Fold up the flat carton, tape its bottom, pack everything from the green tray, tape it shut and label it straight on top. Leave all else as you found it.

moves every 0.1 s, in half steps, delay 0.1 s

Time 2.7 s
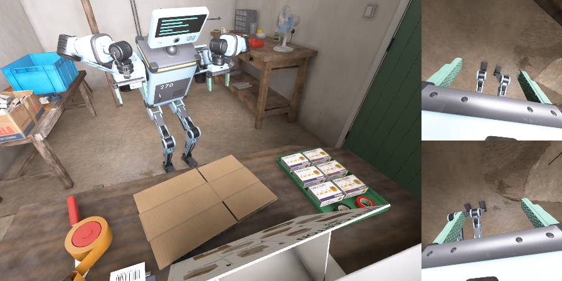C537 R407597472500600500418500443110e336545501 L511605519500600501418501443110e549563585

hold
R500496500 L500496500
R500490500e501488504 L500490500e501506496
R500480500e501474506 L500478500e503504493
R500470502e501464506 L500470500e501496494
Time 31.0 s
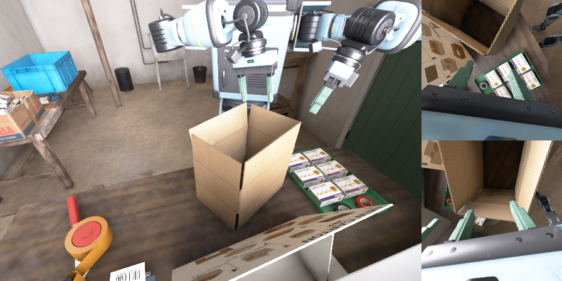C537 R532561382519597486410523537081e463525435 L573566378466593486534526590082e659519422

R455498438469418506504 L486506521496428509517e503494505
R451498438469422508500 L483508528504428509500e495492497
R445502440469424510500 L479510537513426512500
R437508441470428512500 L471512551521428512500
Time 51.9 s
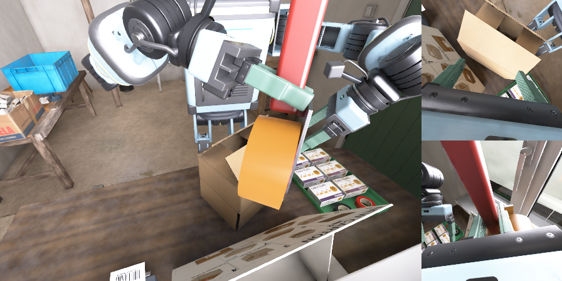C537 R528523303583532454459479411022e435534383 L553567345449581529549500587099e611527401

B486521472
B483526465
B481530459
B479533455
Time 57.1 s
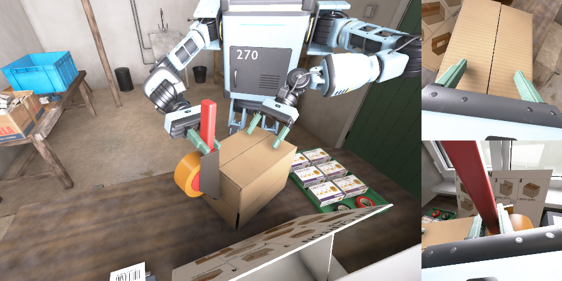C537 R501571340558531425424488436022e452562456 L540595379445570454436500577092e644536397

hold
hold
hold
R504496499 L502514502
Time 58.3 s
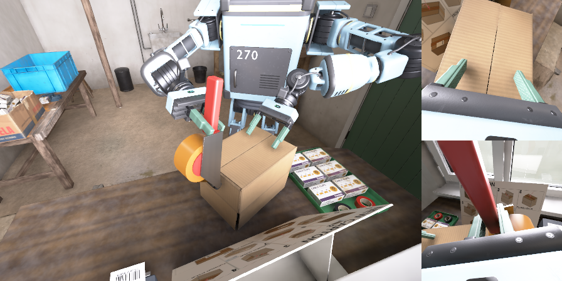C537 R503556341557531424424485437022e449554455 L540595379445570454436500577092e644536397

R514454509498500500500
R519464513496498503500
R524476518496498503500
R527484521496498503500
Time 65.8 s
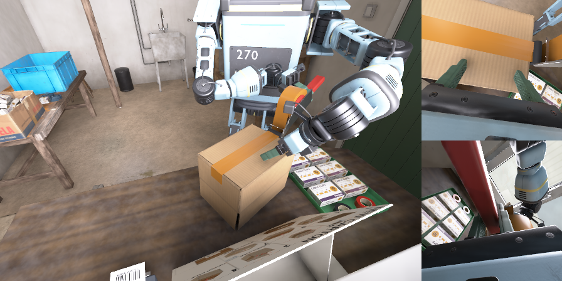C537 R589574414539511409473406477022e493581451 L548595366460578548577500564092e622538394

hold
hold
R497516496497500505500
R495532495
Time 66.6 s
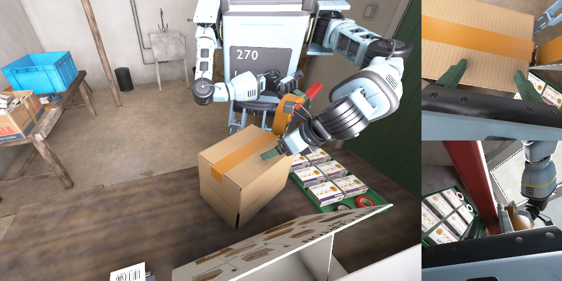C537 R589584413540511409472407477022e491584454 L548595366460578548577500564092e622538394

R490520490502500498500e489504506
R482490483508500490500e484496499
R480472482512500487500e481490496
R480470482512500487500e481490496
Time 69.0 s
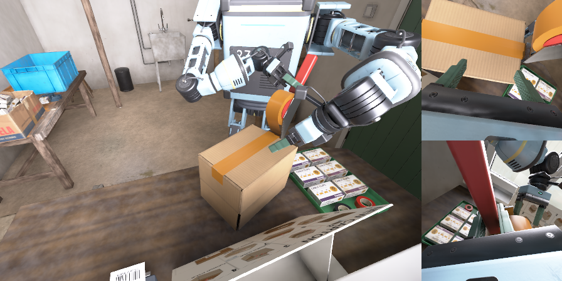C537 R575559405547525415438442448023e478576451 L552580362460579547576500564092e624530394

R475428529e497466476
R479430527e502464477
R487456519e501478485
R495484507e499492496
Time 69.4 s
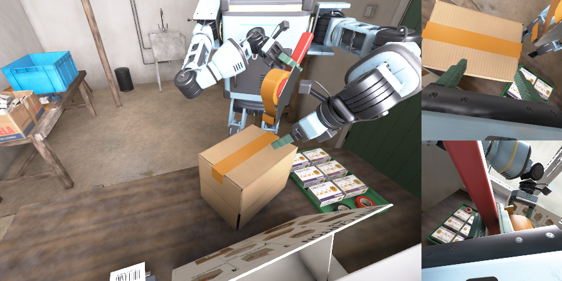C537 R570544411547525416437442448022e478569447 L552580361460579547577500564092e624531394

Re498500500
hold
hold
hold
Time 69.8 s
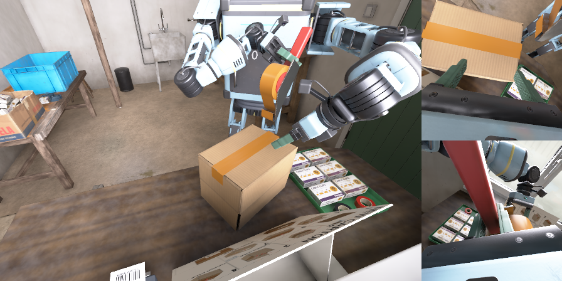C537 R570544412548525416437442448022e478569447 L552580361460579547576500564092e624531394

L498502502
R500500502 L498504502
hold
hold
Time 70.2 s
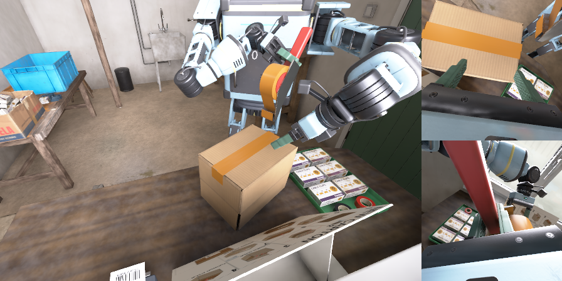C537 R570544412548525416437442448022e478569447 L552580362460579547577500564092e624531394

R500500500
hold
R480496482495502513500
R445486450487504537500
R413490432490506553500
R396504437500506553500
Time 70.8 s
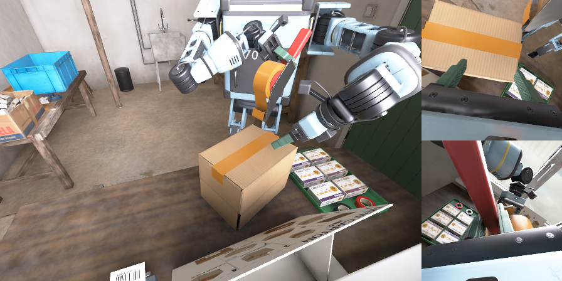C537 R560542403539530413451427453022e469560445 L552580362460579547576500564092e624531394

R389524455513506546500e416442519
R388540469524504538500e418454529 L500500502
R392554481533502532500e424468538
R396566490536498529500
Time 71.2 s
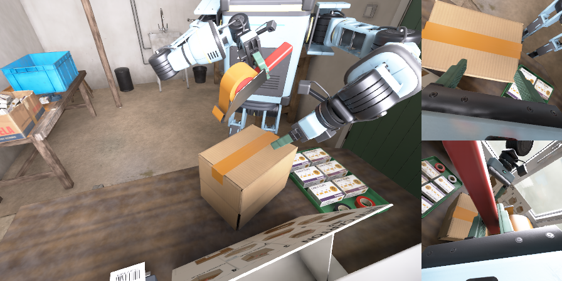C537 R533552396525557422473426438022e452551452 L552581362460579547576500564092e624531393

R400572498536494527500
R404580501535494524500
R411584502533492524500
R415588503533488524500
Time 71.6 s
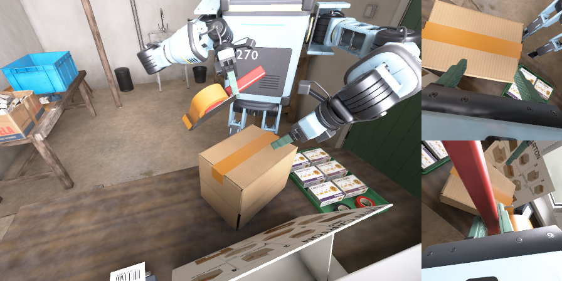C537 R515568396518577439487440421022e440550462 L552581362460579547576500564092e624531394

R419592502531486522500
R423594501529486523500
R426596498527484525500
R429596494524482528500
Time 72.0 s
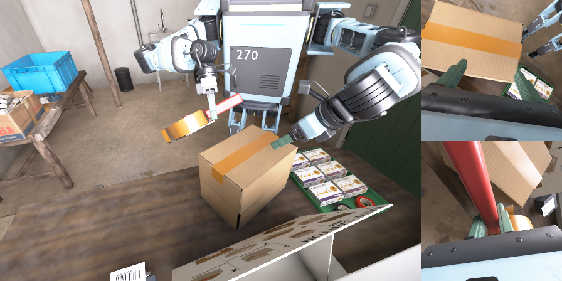C537 R499588396511591460504459409022e436551468 L552581362460579547576500564092e624531394

R433598489522482528500
R436598484520482531500
R439598480519480533500
R440596473517478535500
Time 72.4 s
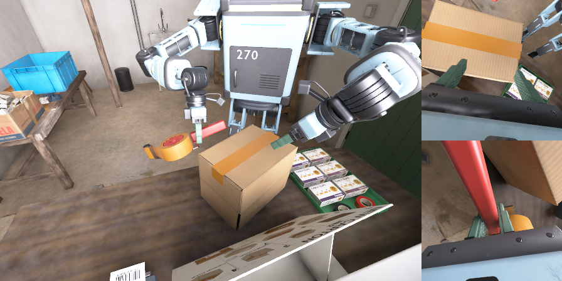C537 R484610392496597476525478406022e439555466 L552581362460579547576500564092e624531394

R442594467515478536500
R444590462514478538500
R454586466509482535500
R475580478504490522500e544524473
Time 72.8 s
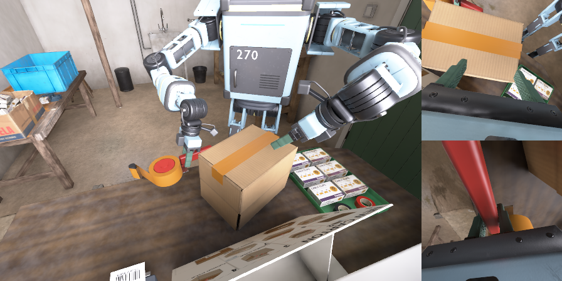C537 R472631385476596486542497409022e449559458 L552581362460579547576500564092e624531394

R492568489500496510500e532524485
R499550496e522522496
R502530498498500500533e512514500
R502512500
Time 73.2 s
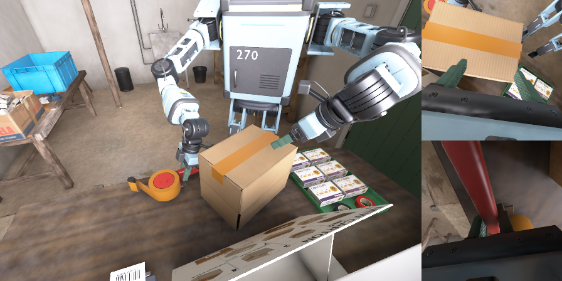C537 R471643384473595487544500410026e454564456 L552580362460579547576500564092e624531394

hold
R500500500498500502500
R500502500
hold
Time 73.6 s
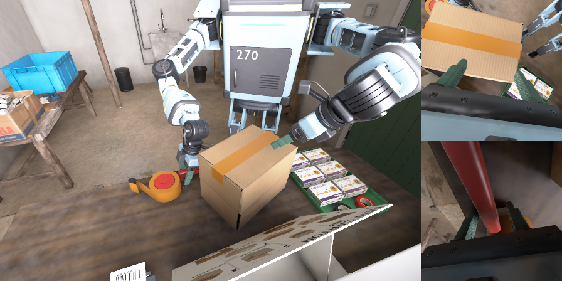C537 R471643384472595486544500410055e454564456 L552581362460579547576500564092e624531393

hold
hold
R505484503
R511456506
R518436507
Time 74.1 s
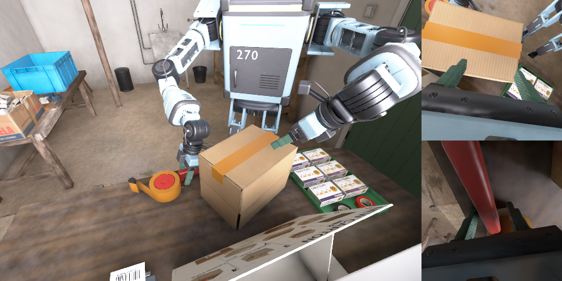C537 R472641384472595486544500410055e453562456 L552581362460579547577500564092e624531393

R520432510
R516448509
R507474505
hold
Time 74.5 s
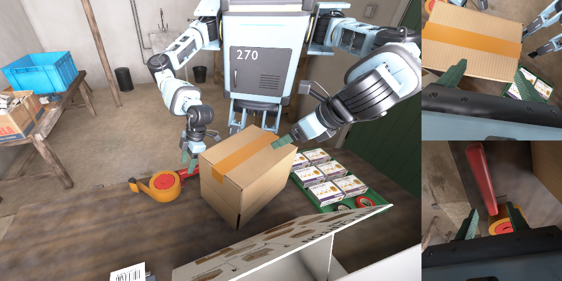C537 R476628386472595486544500410055e450558456 L552581362460579547576500564092e624531393

hold
hold
hold
R490484492500534492504 L525532462482492520460
R481470485502568481508 L547566427465484540460e588544513
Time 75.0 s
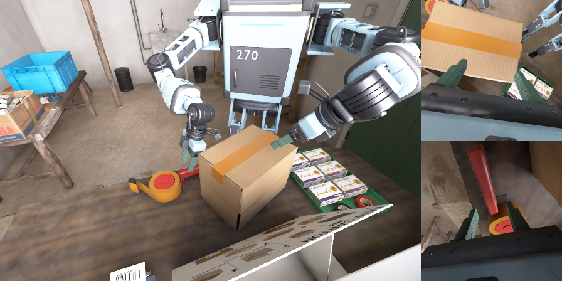C537 R475628386472595487542500409055e450558456 L552581361459579546576502565092e628533394

R482464483502582477500 L539588421466476546460e582564520
R487464484502582477505 L509592435475472546460e547578521
R487466484501582475500 L481592457483474536460e514580520
R489470486500580471507 L464584475489480527460e487572515
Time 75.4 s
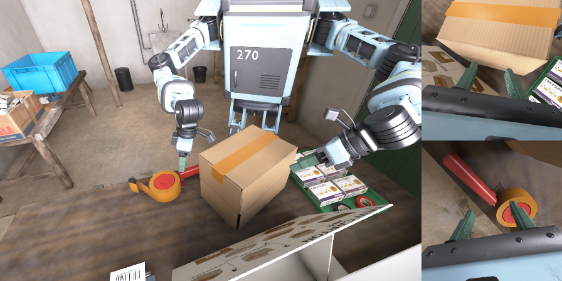C537 R472620383486599501482499402068e453557453 L557600346429568520557539572039e638548398

R498476488497576466500 L454578487494486522469e468568513
R506482491494570458510 L460572494498488519500e464562513
R521486494489562447500 L475544497498494513500e475538509
R535492503484552438510e457538562 Le493512504
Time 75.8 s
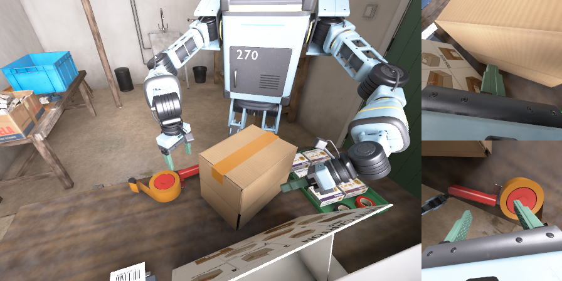C537 R472615380515599499434509425085e449560458 L549615344419557510544549576000e632559400

R550502516478540431500 L498502500
R563504528471528426505
R575510540465516425500
R585508546455510429500 L500500500
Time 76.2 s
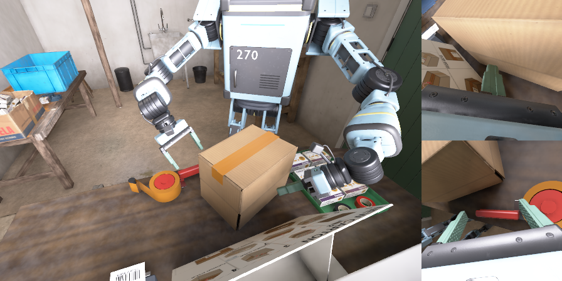C537 R484615384558577474427535441101e442574478 L548616343418556510543550575000e631560400

R589508545443512448500
R584506540434514468500
R566500525437516490500
R549500513442518506500
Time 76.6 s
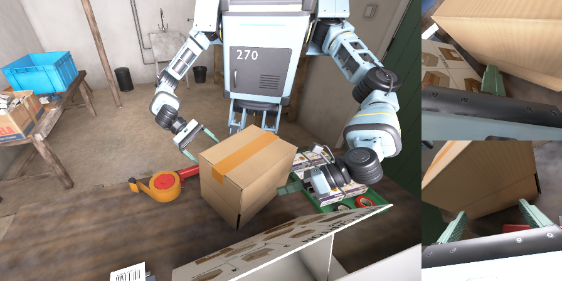C537 R501616392574538444433531432101e447592501 L548616343418556510543550575000e631560400

R540498504449516512500
R531500504458514513500
R518498500473510509500
hold
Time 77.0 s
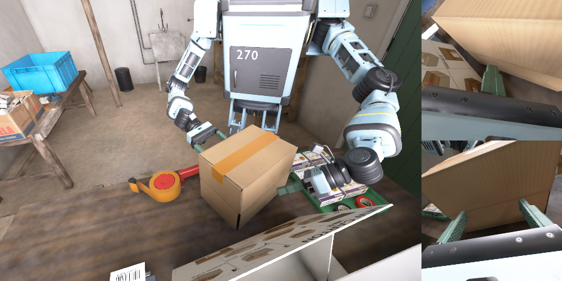C537 R508616393563521425424500435101e455599509 L548616343418556510543550575000e631560400

R502500500
hold
hold
hold
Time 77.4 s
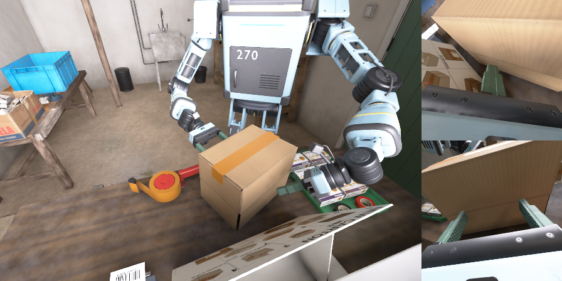C537 R508616393563521425423500436101e456599509 L548616343418556510543550575000e631560400

L500498500
hold
L500498498
hold
hold
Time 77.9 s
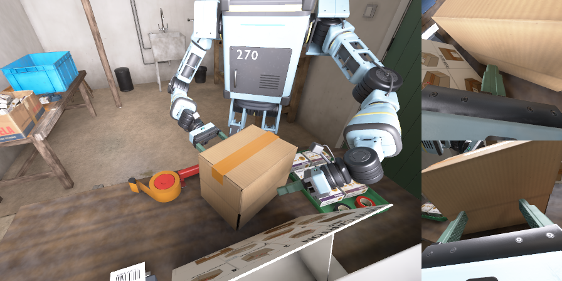C537 R508616393563521425424500436101e456599509 L548615343418556510543550575000e631560400

hold
R508500490e500498488 L493504505
R516498480e504498477 L486508511
R520498476e509502474 L484510513
R518500476e511504475 L484508513
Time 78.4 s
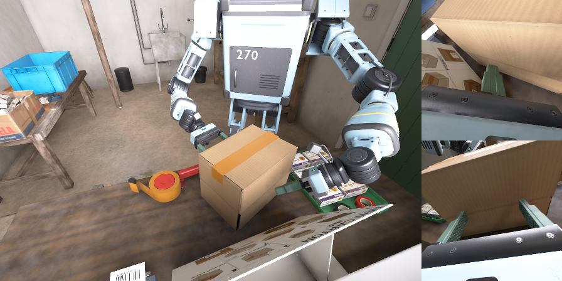C537 R511616391563521425423500436101e457599506 L546616345418556510543550575000e631560401

R518500478e511504475 L483508518
R516498480e510502478 L485504517
R510500488 L492502510
R505500493 L492502510500500500500
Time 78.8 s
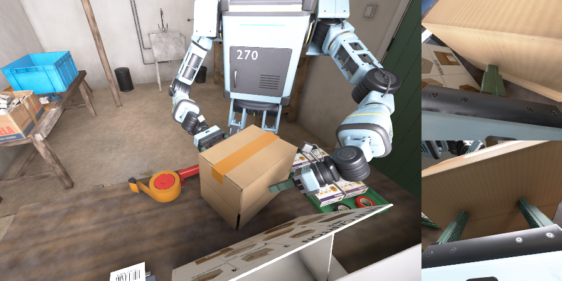C537 R514616387563521425424500435101e458600502 L544617347418557509542550576000e632561401

hold
hold
hold
R505494493500502498500 L490496510
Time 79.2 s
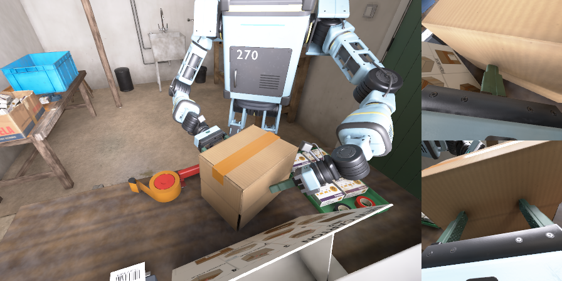C537 R514616387563521425424500435101e458600502 L544617347418557507542550576000e633561401

R505464493490502492500 L490466510
R505430493482502483500 L490430510
R507414493482502479500 L490412510e524450489
R507418493487502476500 L492418512
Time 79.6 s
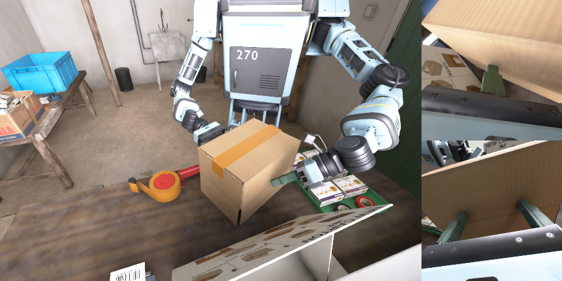C537 R514604386565507424424501435101e460601503 L544606347418557507542550576000e637554399

R505442493505502466500 L490442510
R503472493526502458500 L490472512
R503486495536502456500 L490486510
R503490495538500454500e477484488 L490490512
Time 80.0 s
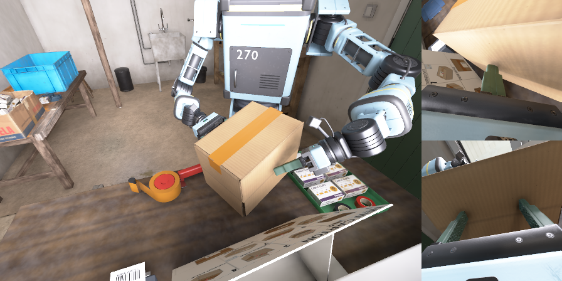C537 R514596386565500424427531438101e460601503 L544598347418557507542550576000e640550399

R503494495540500453500e477486488 L490494512
R504496497540500455500 L490496512
R505500497540500455500 L490498512
R505498497538500454500 L490496512500502502500
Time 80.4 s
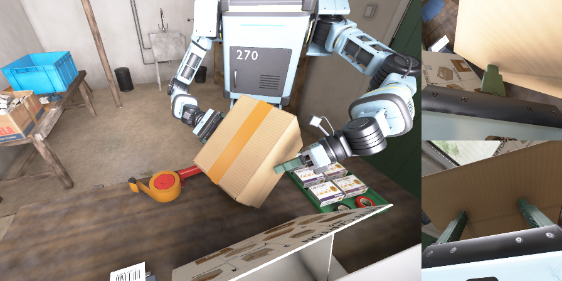C537 R514595386565500424445569453101e455598502 L544597347418557508542550576000e640549399

R504500499538500456500 L491498514
R504502499540498455500 L491502514502502502500
R504502497540498455500 L488500513
R506504499540498455500e484484489 L488502513502502502500
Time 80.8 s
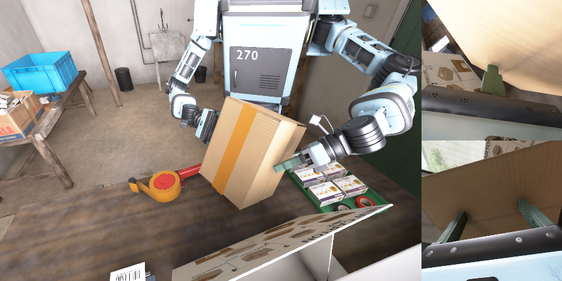C537 R513596387565500424473593476101e453596502 L544597348418557507541550576000e641549399

R504504499540498455500 L489502515
R504504499540498455500 L491504514500502502500
R506506499540498455500 L491506514502500502500
R506506499540498455500 L491504514
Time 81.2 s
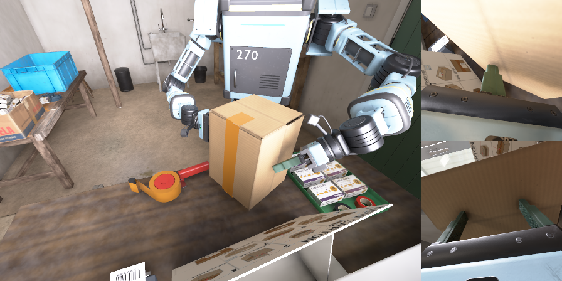C537 R513597387566499425506600504101e450594501 L544598349418557506541550576000e642550399

R504506499540498455500 L489504515
R504506499540498457500 L489506515
R506506499540496457500 L489506515500502502500
R506508499540496457500 L490508512
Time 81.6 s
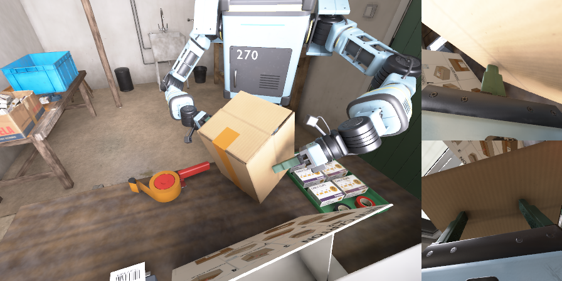C537 R512598388566499425540584535101e448592501 L544600350418557505540550577000e642550400

R506510501542498455500 L490508512
R506510499542498455500 L488508513502500502500
R506510499540498455500 L488508513
R508510500540496457500e505504495 L490512512
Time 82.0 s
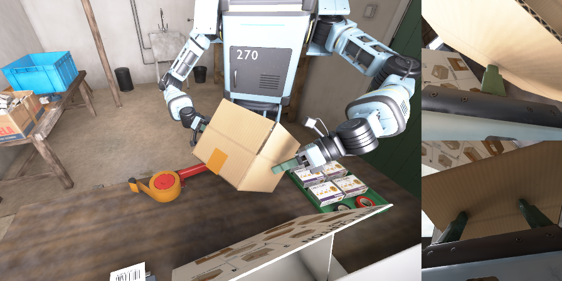C537 R512600388566500425562558554101e447591501 L544602351418558505540550577000e643551400

R508512498540496457500e512510498 L490514510
R510516498540498455500 L490516510
R510520498540498455500 L490520510
R508528498537498462500e511508496 L490530510
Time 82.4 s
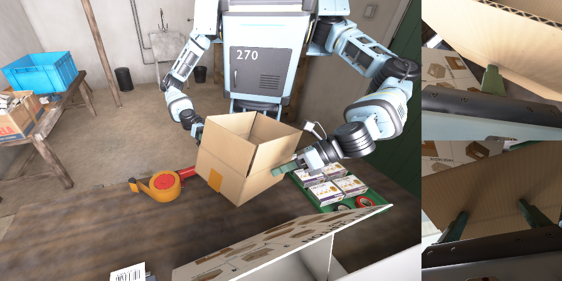C537 R512605388566501425574513566101e449593501 L544606351418558505540550577000e642553400

R508548498533498481500e509504492 L489550508e480528504
R508568500526498499500 L489570508e473538507
R508558498518498507500 L489560508e475536507
R506540499512498508500 L489542508e481528506
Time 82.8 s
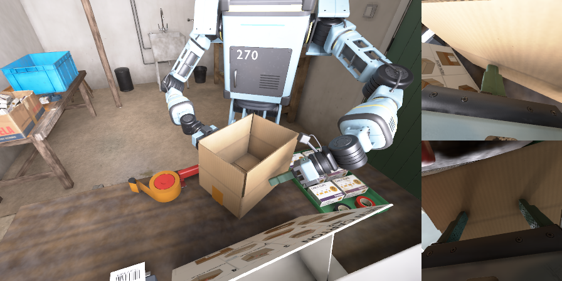C537 R512616389566511426575500566101e449593500 L544617351418558505540550577000e638560402

R506528499507496507500 L489528508e483520505
R506528499507496507500 L490528510e483518505
R508528498507498507500 L489528508e483518505
R510526498507498507500 L489526508e483518505
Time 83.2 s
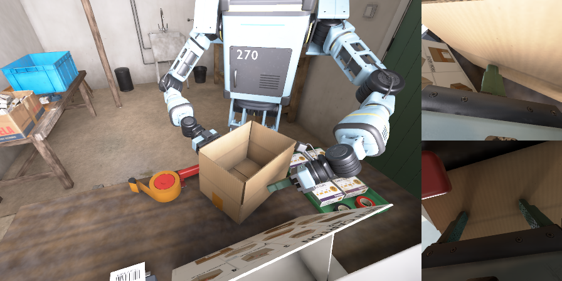C537 R512622389565518427575500567101e448591498 L544623351418558505540550577000e636563403

R508516498 L489516508e488512502
L492512510e492508502
Le494506501
hold
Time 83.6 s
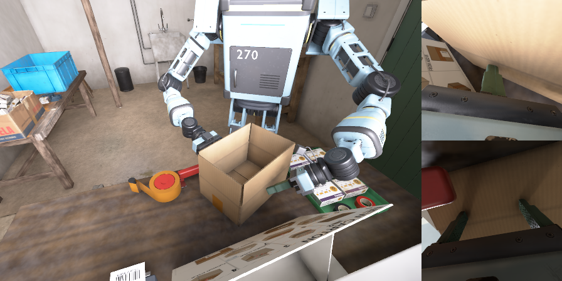C537 R512623389565520427575501566101e448591497 L544624351418557505539550577000e635564403

R508502500 L495508507
R498500511 L512502489
R488494521 L536494474500504498518
R475488526 L568482474496508489500
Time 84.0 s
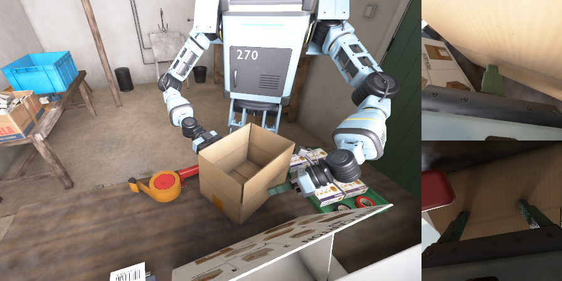C537 R511623391566520427574500567101e446590499 L547625349418557506541550577000e635564403

R473490528 L596478491491514475540e553448491
R484496520 L615482505494516460535e565430491
L626486509500512449535e558424493
L629498503507508442500e531432492
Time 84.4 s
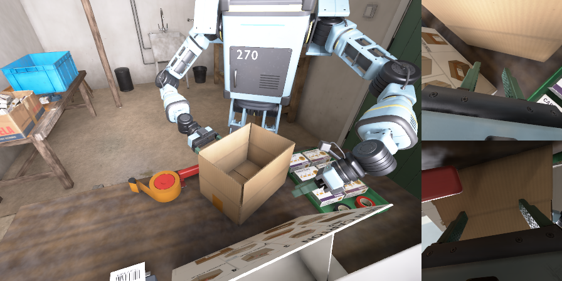C537 R507622395566521428574500567101e443588503 L571621348437577511559539570058e647551401

L627508493510502439500e504446489
L613516483509498443500e487466488
L598518478505498452500e482478489
L583520477500498461500
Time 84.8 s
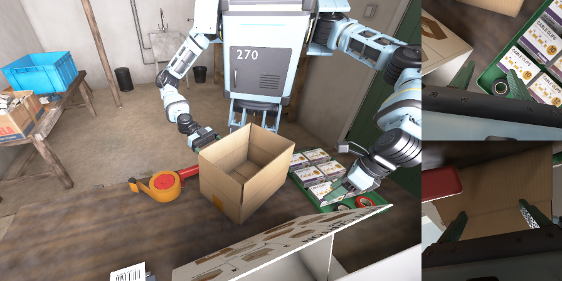C537 R507622395566520428574500567101e443589503 L595623345471594515569509572064e646543399

L571518476498498470500
L542512485498498482500
L515506495
L502500500
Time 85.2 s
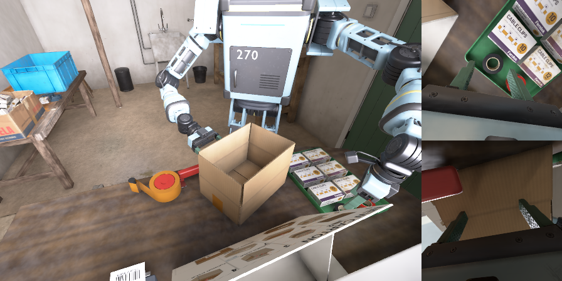C537 R507622395566520428574500567101e443588503 L605625342485598514569500573064e644543398

hold
L502504500
L510528500
L516552501
L511560504
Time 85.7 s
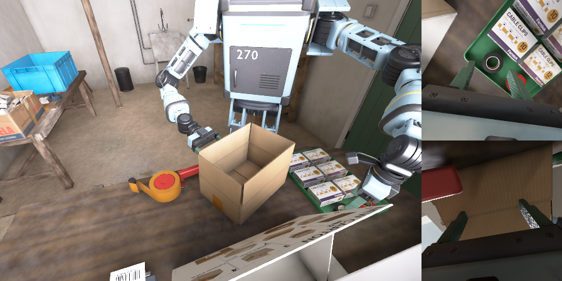C537 R507622395566520428574500567101e443588503 L606629342485598514569500572064e643546399

L499552506
L493548507
L493544507500500498479
L496528503
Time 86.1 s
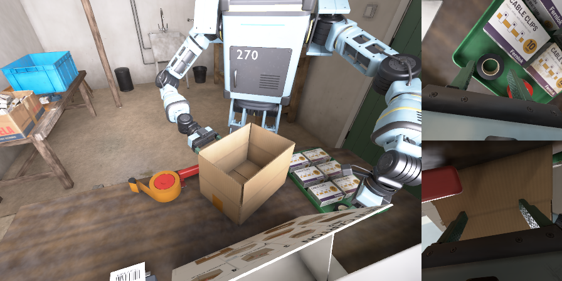C537 R507622395566520428574500567101e443588503 L606640343485598514569500572063e640553400

L498510500
hold
L500496500e502490498
L498468500e517470495
